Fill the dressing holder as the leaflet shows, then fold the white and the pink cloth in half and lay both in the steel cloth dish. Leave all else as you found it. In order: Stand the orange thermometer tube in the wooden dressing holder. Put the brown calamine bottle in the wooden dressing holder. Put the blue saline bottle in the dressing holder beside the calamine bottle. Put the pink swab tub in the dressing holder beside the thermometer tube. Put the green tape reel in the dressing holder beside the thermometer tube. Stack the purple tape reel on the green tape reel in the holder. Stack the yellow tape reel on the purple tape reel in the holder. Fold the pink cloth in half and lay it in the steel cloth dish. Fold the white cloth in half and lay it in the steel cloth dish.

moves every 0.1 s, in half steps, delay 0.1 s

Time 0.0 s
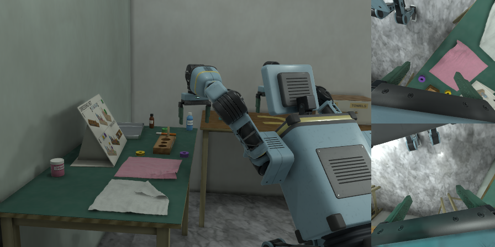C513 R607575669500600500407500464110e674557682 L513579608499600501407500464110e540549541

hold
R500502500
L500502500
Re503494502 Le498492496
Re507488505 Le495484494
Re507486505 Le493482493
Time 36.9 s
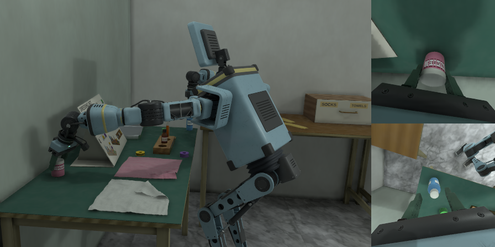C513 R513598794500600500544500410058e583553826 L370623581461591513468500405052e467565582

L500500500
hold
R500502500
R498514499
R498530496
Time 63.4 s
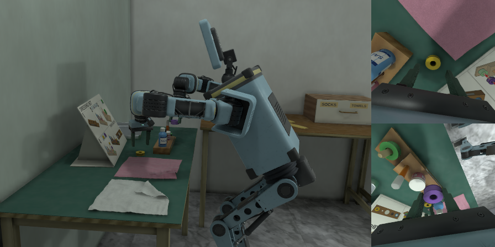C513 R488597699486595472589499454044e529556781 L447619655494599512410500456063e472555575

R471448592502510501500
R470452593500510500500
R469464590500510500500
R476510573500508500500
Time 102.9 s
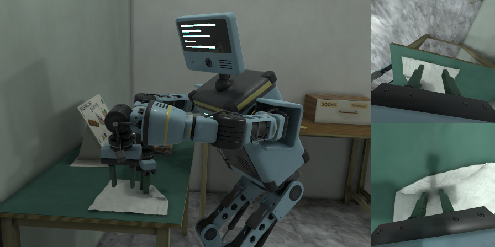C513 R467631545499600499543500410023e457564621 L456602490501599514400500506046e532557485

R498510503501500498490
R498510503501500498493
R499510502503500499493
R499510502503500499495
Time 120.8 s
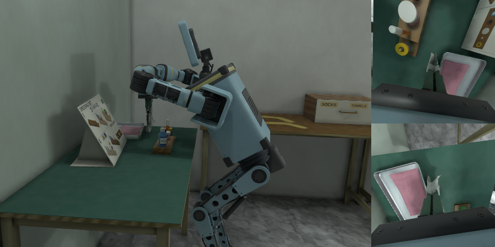C513 R447592782500600500600500504003e508550828 L449592730500600500400500496003e449542655

R436554512502498501500e464520475 L436556512
R426550498502498504500e456514462 L426552498501500503500
R425548496501500506500 L424548494501500506500
R423546498500500507500 L423546495500500507500
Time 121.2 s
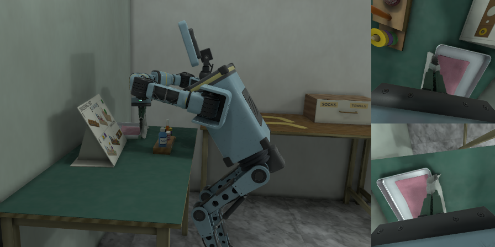C513 R433606788499600500600501505003e502555824 L436606737500600500400500496003e449549661

R423544498502500508500 L423546495500500507500
R426542498500500510500 L426544495500500510500
R432542497499500512500 L431544494501500513500
R439540497501500513500 L439542497499500512500
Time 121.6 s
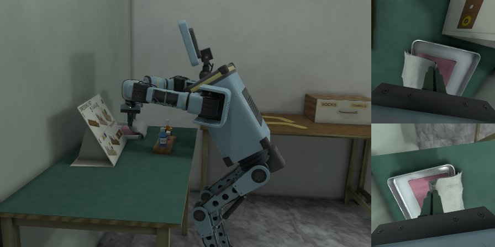C513 R419615787495600500600505505003e493561815 L421614736495600500400495496003e448556664

R445538499502500511500 L446538497499500509500e505518518
R455532498500500507500e478514465 L456532496500500507500
R465524498500500507500 L466524496500500507500
R480510498 L481512496
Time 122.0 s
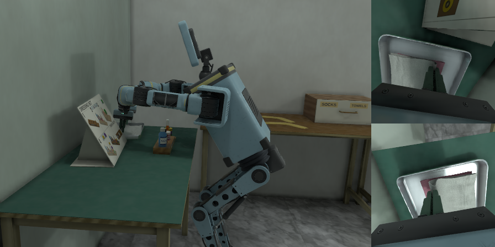C513 R406624787488599499599512505003e487566806 L408624736488599499401488496003e449561668

L493504500
R499500502500502500500
hold
hold
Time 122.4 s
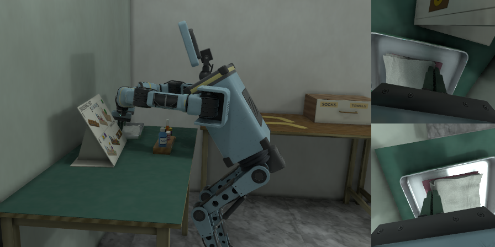C513 R403626787486599499599514504003e486567804 L405626735486599499401486496003e449563669

R500498500500500500511 L498498499500500500511
R497496501500500500521 L498496499500500500521
L497496501
R497494498 L497494501
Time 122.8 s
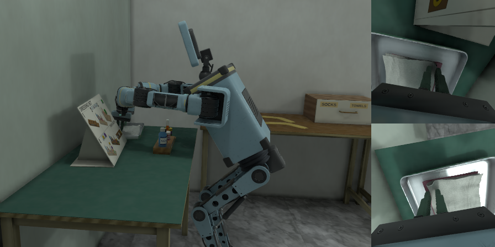C513 R403625787486599499599514504021e486566804 L405626735486599499401486496018e449562669

R496480499 L496482499
R493464500500500500503 L494464498500500500503
R498442503498500499500 L498442496502500497500
R503424507496500495509 L503424495506500495509
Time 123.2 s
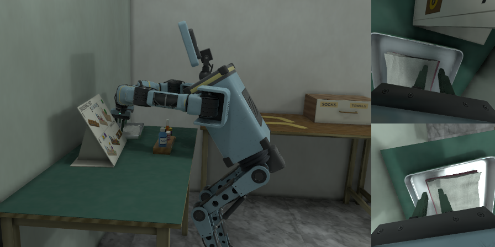C513 R402621787486599499599514504027e485565803 L404621735486599499401486496027e449561669

R514416515492500490500e497478493 L516416487510500492500e495454465
R526416518487498486507e503458499 L525416481512500489507e491452450
R530424523487498486500 L531422480514500487500
R527428521489500488503 L529430483512500486503
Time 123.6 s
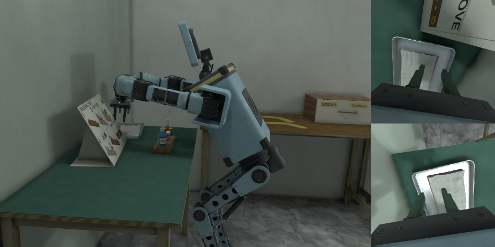C513 R405604789493600493600507504043e485557802 L407604732492599506400492495043e448552661

R521450515491500489500 L522448486510500490500
R513466509493500493500 L513466492506500495500
R507484505 L508484496502500497500
hold
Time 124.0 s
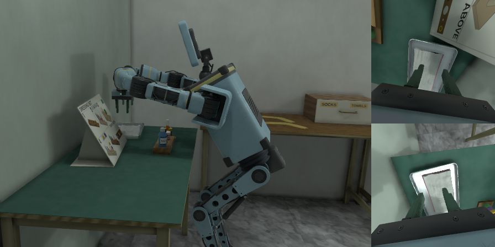C513 R409592793500599486600500504046e485552801 L412592729498599514400499495046e448547654

R499500502
hold
R500500500
hold
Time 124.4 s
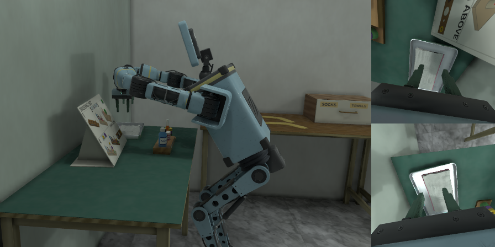C513 R410591793500599486600500504046e485551800 L413591729499599514400500495046e448547654

hold
hold
hold
hold
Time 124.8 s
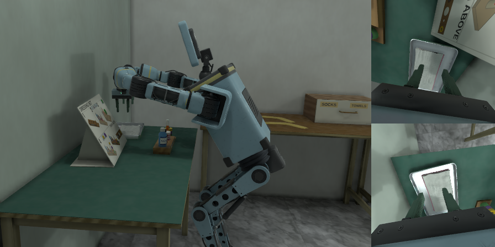C513 R410591793500599486600500504046e485551801 L413591729499599514400500495046e448547654

hold
hold
hold
hold
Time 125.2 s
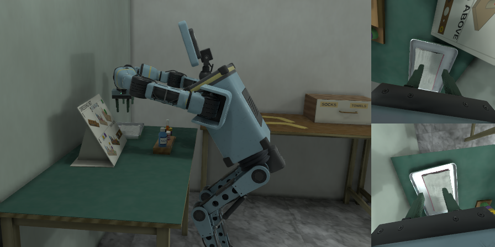C513 R410591793500599486600500504046e485551801 L413591729499599514400500495046e448547654

done
